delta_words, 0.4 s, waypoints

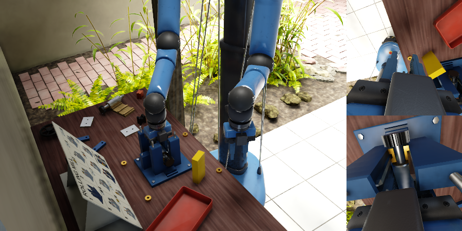R -114 904 994, 0 100 -1, -87 -1 -49, 37. L 161 797 837, 0 100 0, -100 0 -4, 30. Base. Camera 1778, -4 60 80, 100 7 0

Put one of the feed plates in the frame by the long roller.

R right 0 tipaway 0 open 11 L left 1 B500500500
